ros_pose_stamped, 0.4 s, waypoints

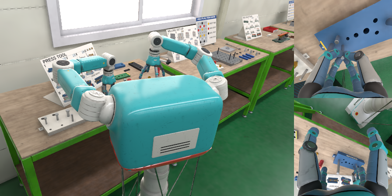R 404 -111 227, 0 0 -100, 0 100 0, 126, tips 0 -73 123, 72 0 123, 0 72 123, -72 0 123. L 500 124 88, -2 1 -100, 66 -75 -2, 4, tips 0 8 123, 9 0 123, 0 -9 122, -8 0 124. Base. Camera -668 366 801, 78 -33 -53, -35 -93 7
right_pose: {position: {x: 0.4041, y: -0.1108, z: 0.2269}, orientation: {x: 0.000, y: -1.000, z: 0.000, w: 0.001}}
right_gripper: {position: 0.1261}
right_thumb: {thumb_x: 0.0000, thumb_y: -0.0726, thumb_z: 0.1232}
right_index: {index_x: 0.0724, index_y: 0.0000, index_z: 0.1233}
right_middle: {middle_x: 0.0000, middle_y: 0.0724, middle_z: 0.1233}
right_ring: {ring_x: -0.0724, ring_y: 0.0000, ring_z: 0.1233}
left_pose: {position: {x: 0.4999, y: 0.1236, z: 0.0881}, orientation: {x: -0.936, y: -0.351, z: 0.007, w: 0.007}}
left_gripper: {position: 0.0040}
left_thumb: {thumb_x: 0.0000, thumb_y: 0.0082, thumb_z: 0.1227}
left_index: {index_x: 0.0095, index_y: 0.0000, index_z: 0.1235}
left_middle: {middle_x: 0.0000, middle_y: -0.0093, middle_z: 0.1224}
left_ring: {ring_x: -0.0079, ring_y: 0.0000, ring_z: 0.1235}
base: {forward: 0.0000, left: 0.0000, turn_left: 0.000}

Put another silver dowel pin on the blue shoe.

right_pose: {position: {x: 0.4039, y: -0.1107, z: 0.2269}, orientation: {x: 0.000, y: -1.000, z: 0.000, w: 0.001}}
left_pose: {position: {x: 0.5000, y: 0.1231, z: 0.0811}, orientation: {x: -0.936, y: -0.351, z: 0.007, w: 0.007}}
left_gripper: {position: 0.0000}
left_thumb: {thumb_x: 0.0000, thumb_y: -0.0059, thumb_z: 0.1144}
left_index: {index_x: -0.0145, index_y: 0.0010, index_z: 0.1075}
left_middle: {middle_x: 0.0020, middle_y: 0.0128, middle_z: 0.1074}
left_ring: {ring_x: 0.0150, ring_y: 0.0010, ring_z: 0.1085}
